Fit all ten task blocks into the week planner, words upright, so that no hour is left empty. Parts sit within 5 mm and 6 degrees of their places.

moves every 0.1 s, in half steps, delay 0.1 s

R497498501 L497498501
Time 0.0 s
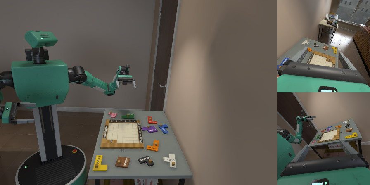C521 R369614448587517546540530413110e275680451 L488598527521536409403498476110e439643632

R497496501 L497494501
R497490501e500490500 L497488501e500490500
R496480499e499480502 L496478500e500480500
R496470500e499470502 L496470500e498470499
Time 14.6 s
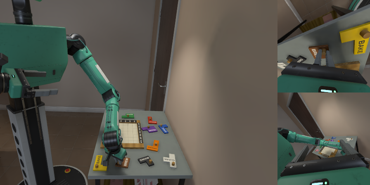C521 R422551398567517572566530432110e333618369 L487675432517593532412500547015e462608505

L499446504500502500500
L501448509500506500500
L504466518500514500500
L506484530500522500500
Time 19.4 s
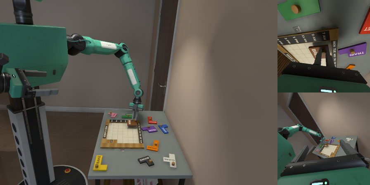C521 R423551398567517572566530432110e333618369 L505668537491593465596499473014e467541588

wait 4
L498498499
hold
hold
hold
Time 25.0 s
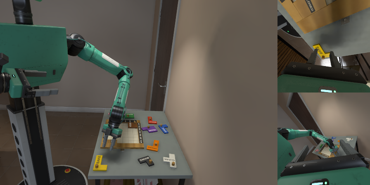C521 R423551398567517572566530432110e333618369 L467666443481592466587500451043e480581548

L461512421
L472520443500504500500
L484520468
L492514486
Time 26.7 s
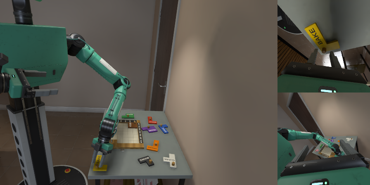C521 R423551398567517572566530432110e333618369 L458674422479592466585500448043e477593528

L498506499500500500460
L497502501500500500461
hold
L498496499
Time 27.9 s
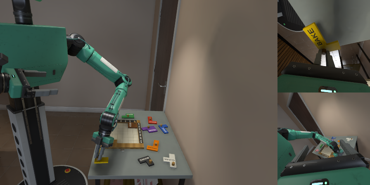C521 R422551398567517572566530432110e333618369 L459664424482592465590500456015e479590532

L520498537500464500500
L522498538500462500500
L522498538500462500500
L522498538500462500500
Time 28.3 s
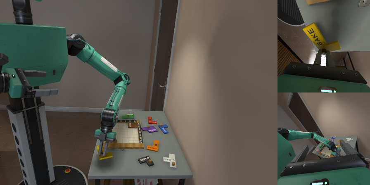C521 R422551398567517572566530432110e333618369 L464664432492592461598500482015e476589541

L522498538500462500500
L521500540500460500500
L521498540500460500500
L521498540500462500500
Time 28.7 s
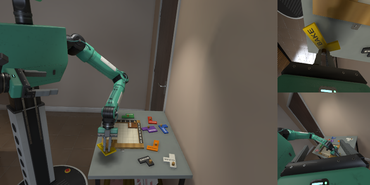C521 R423551398567517572566530432110e333618369 L469664440504592461599501511015e472589550

L521498540500462500500
L523500541502462501500
L521498540502462501500
L521498540500462500500
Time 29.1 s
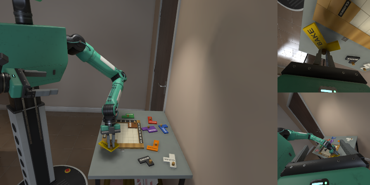C521 R423551398567517572566530432110e333618369 L474664449514592463593501538015e468589558

L521498542501462498500
L521498542501460498500
L521498540500460500500
L523498543500462500500
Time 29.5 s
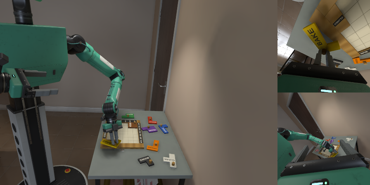C521 R423551398567517572566530432110e333618369 L479664458524592469578501563015e464589564

L521498542500462500500
L521498542500462500500
L521498542500460500500
L521498542500462500500
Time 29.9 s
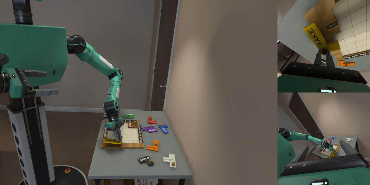C521 R423551398567517572566530432110e333618369 L484664467532592476557501582015e461588568

L519498541500462500500
L521498542502462501500
L518498543502460501500
L518498543501460498500
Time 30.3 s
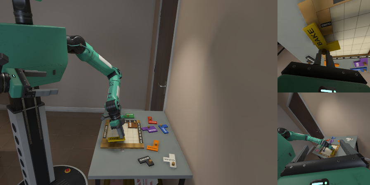C521 R423551398567517572566530432110e333618369 L489664476537592486532501595015e458588572

L518498543501462498500
L520498544500462500500
L520498544500462500500
L518498543500462500500
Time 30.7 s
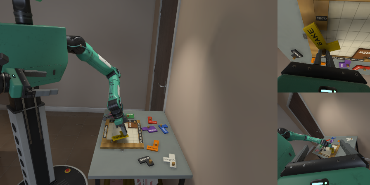C521 R423551398567517572566530432110e333618369 L493664485539592497503502600015e455588574

L518498543500462500500
L518498543500462500500
L516498542503460499500
L516498542503460499500
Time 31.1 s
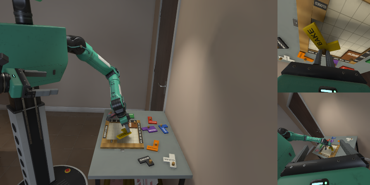C521 R423551398567517572566530432110e333618369 L497664494538592508475502597015e453588576

L516498542500460500500
L516498542500462500500
L516496542500462500500
L516498542500462500500
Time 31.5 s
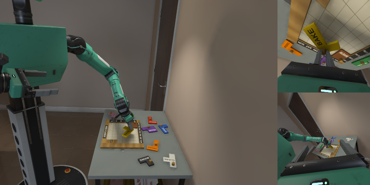C521 R423551398567517572566530432110e333618369 L501664503534592519448502586015e451588577

L514498542501462498500
L514498542501462498500
L515496540500462500500
L513496539500464500500
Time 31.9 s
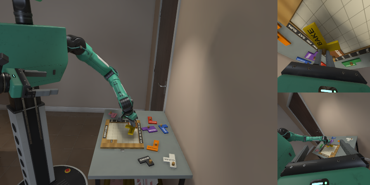C521 R423551398567517572566530432110e333618369 L505664512528592528427502568015e449589578

L510500531500470500500
L507504522501480498500
L504514512501488498500
L500522506500494500500
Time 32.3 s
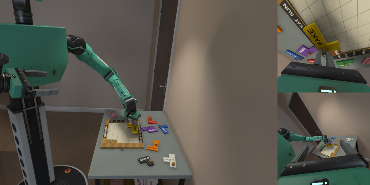C521 R423551398567517572566530432110e333618369 L507665518523592533415503552015e448590577

L499522502
L498514499
hold
hold
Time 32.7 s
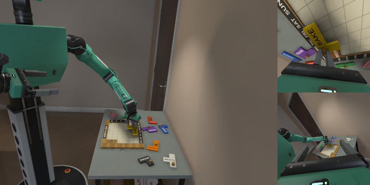C521 R423551398567517572566530432110e333618369 L507669519522592533414502551015e447592576

L498498499
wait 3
L499498502
L501502503502500501500
L502506501504500501500
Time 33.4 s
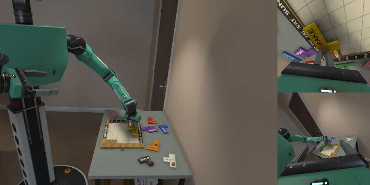C521 R423551398567517572566530432110e333618369 L508669519522592533414502551015e447593576

L500508500
L499508502
L499508502
L499506502
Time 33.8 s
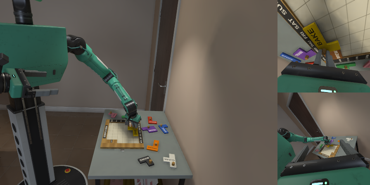C521 R423551398567517572566530432110e333618369 L508672519521592534414501551015e447594574

L501504503
L502504505
L502504505
L500504504500500500510
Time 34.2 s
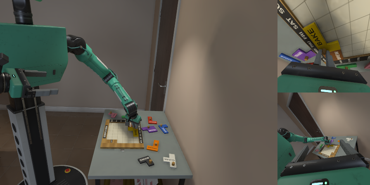C521 R423551398567517572566530432110e333618369 L509673520521592534414501551015e447594574

hold
hold
hold
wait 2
L498494499
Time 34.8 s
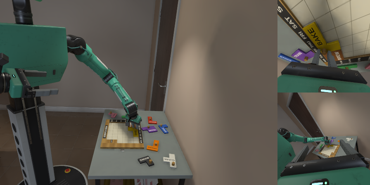C521 R423551398567517572566530432110e333618369 L509674520521592534414501551025e447594574

L498486499
L499476502
L499466502
L499462504501504498500
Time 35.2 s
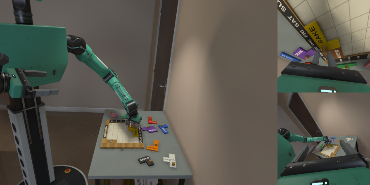C521 R423551398567517572566530432110e333618369 L509671521521592534414501551025e447593575

L504472508501510498500
L510488514500518500517
L516496521500526500500
L517498528500534500500
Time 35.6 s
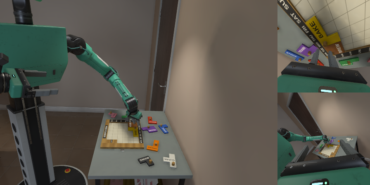C521 R423551398567517572566530432110e333618369 L511666523525591532419501559041e448589578

L519498530500536500500
L520496531500538500500
L521496529500538500500
L521496529500538500500
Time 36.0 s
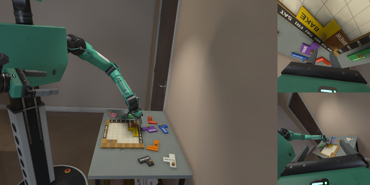C521 R423551398567517572566530432110e333618369 L516666529532591525438501579042e450580585

L521496529501538498500
L520496531501538498500
L519496529498538499500
L519496529498538499500
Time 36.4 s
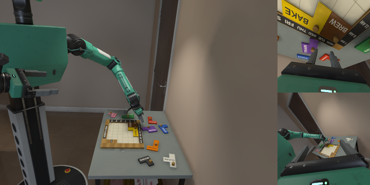C521 R423551398567517572566530432110e333618369 L521666535538591515463500593042e452569590

L519498530500538500500
L519496530500538500500
L519496529500538500500
L519496529501538498500
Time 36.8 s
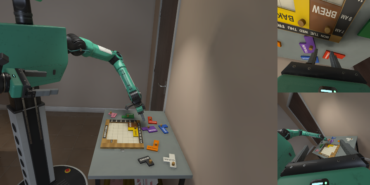C521 R423551398567517572566530432110e333618369 L525666541541591503490501600042e455558593

L519496530501538498500
L517496530498538499500
L517496528498538499500
L517496528500538500500
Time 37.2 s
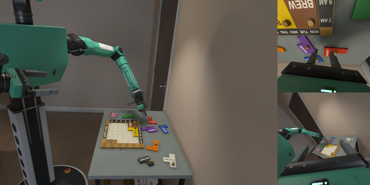C521 R423551398567517572566530432110e333618369 L530666548541591492519501598042e459548594

L517496530500538500500
L517496530501538498500
L519494530499538497500
L517496530500538500500
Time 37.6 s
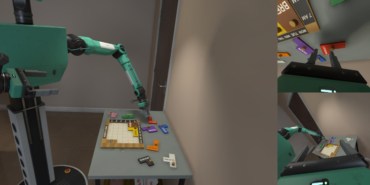C521 R423551398567517572566530432110e333618369 L534665554537591481545500590042e462543593

L517498528500540500500
L514504525498538499500
L509512521499530497500
L505518515501522498500
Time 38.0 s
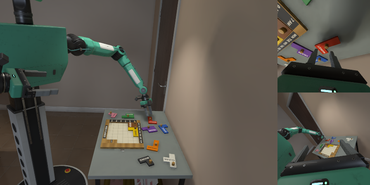C521 R423551398567517572566530432110e333618369 L538666560531591471566501575042e460547593

L504518508501512498500
L501512503500506500500
hold
hold
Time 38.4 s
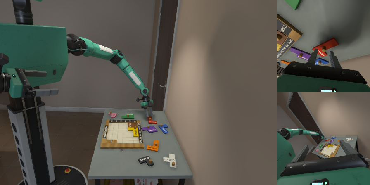C521 R423551398567517572566530432110e333618369 L539670561529591469572501569042e458555593

hold
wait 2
L498498499
L499502497
L500508496
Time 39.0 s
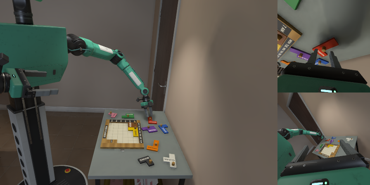C521 R423551398567517572566530432110e333618369 L539670561529591469572501569042e458555592

L503514493501500498500
L507518492
L505516493
L501510496500500500460
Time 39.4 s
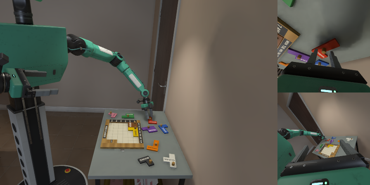C521 R423551398567517572566530432110e333618369 L540674560529591469572500569042e457560591

L501502498501500498460
L498500499501500498466
hold
L496494500
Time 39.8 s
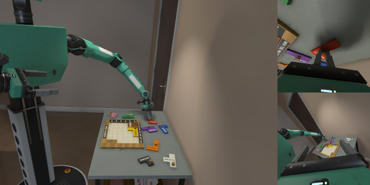C521 R423551398567517572566530432110e333618369 L541675560530590469572500569015e457562590

L497484501
L498468499
L498450499500498500500
L495442496500496500500
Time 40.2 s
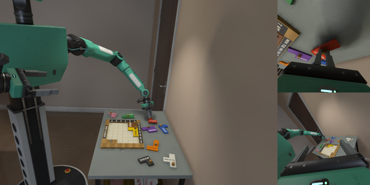C521 R423551398567517572566530432110e333618369 L541671559530591470572499569015e458559591

L491456484500490500500
L483476470499484502500
L476490457499474502500
L473494447500470500500
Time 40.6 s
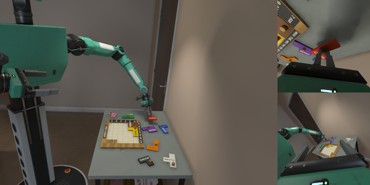C521 R423551398567517572566530432110e333618369 L538664555532591473565500576015e461547593

L469496439501468498500
L468496437498464499500
L467498434497458501500
L468498437498460499500
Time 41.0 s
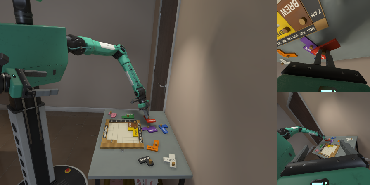C521 R423551398567517572566530432110e333618369 L532664543538591481545500589015e463544592

L471496440500462500500
L471496440500462500500
L469496439500462500500
L467498439501462498500
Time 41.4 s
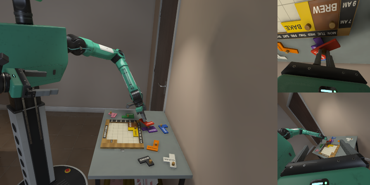C521 R423551398567517572566530432110e333618369 L527664530541591492518500598015e460554591

L467498439501464498500
L467498439500464500500
L469496439498464499500
L467498439500464500500
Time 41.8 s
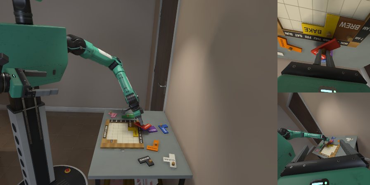C521 R423551398567517572566530432110e333618369 L520664517542591503491501600015e456569587

L467498439500464500500
L465496438500462500500
L465496438500462500500
L465498438501464498500
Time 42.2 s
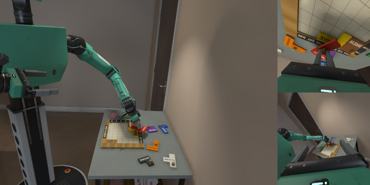C521 R423551398567517572566530432110e333618369 L513664504540591514464501593015e453586578

L467498441501464498500
L465498440500464500500
L467498441500466500500
L468498443500468500500
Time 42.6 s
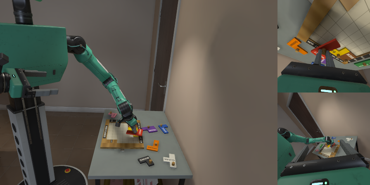C521 R423551398567517572566530432110e333618369 L506664491535591525440501580015e450601564

L474500454500472500500
L480506467501480498500
L487516482501490498500
L494522493500496500500
